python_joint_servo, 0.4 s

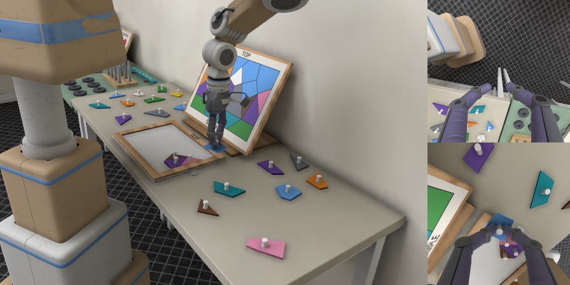R joints 80 56 -119 118 -59 -22 -37, 257 -342 78, -1 0 -100, -100 -8 1, 6, tips 0 -11 146, 0 12 147. L joints 104 70 -124 124 -70 -7 36, 270 410 171, 0 0 -100, 26 97 0, 25, tips 0 21 146, 0 -21 146. Torso joints 640. Base. Camera -551 -731 528, 80 39 -45, 45 -89 2
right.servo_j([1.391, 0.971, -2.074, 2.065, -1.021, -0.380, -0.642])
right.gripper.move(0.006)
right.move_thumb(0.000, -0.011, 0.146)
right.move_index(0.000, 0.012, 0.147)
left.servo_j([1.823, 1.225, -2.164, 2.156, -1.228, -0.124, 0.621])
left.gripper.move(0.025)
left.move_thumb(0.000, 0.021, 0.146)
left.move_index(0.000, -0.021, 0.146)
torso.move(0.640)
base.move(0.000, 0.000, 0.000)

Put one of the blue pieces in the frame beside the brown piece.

right.servo_j([1.360, 0.716, -2.048, 2.075, -1.084, -0.430, -0.661])
right.gripper.move(0.000)
right.move_thumb(0.000, -0.008, 0.146)
right.move_index(0.000, 0.007, 0.145)
left.servo_j([1.824, 1.226, -2.164, 2.158, -1.228, -0.124, 0.621])
left.move_index(0.000, -0.021, 0.147)
